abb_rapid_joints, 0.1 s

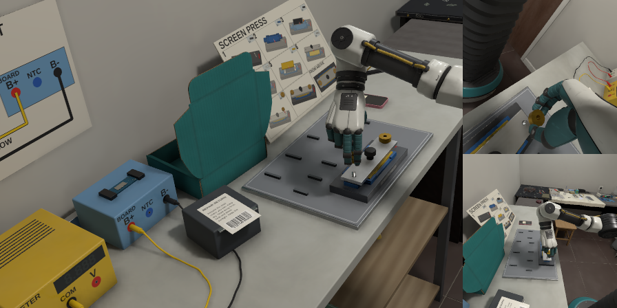R joints 35 27 68 60 -114 -98, 469 -346 108, 1 0 -100, -18 98 0, 21, tips 15 29 124, 24 65 126, 6 64 125, -10 43 56, -22 42 51. Torso joints 444. Base. Camera 167 634 771, 45 -72 -53, -88 -46 -12
MoveAbsJ [35.2,26.6,67.9,60.2,-113.5,-97.7], vmax, fine, tool0;
g_MoveTo 20.5;
Set_thumb [14.9,29.0,123.9];
Set_index [23.9,64.8,125.6];
Set_middle [6.2,64.2,125.2];
Set_ring [-9.9,43.2,55.8];
Set_little [-21.7,41.5,50.6];
Set_torso [444.1];
Set_base [0.0,0.0,0.0];

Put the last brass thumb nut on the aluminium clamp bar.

MoveAbsJ [35.3,26.4,67.2,59.7,-113.2,-97.9], vmax, fine, tool0;
g_MoveTo 6.1;
Set_thumb [15.9,44.5,119.5];
Set_index [22.3,55.8,123.0];
Set_middle [6.0,58.4,123.1];
Set_ring [-10.3,42.6,56.0];
Set_little [-21.3,41.5,50.6];
Set_base [0.1,-0.1,0.0];
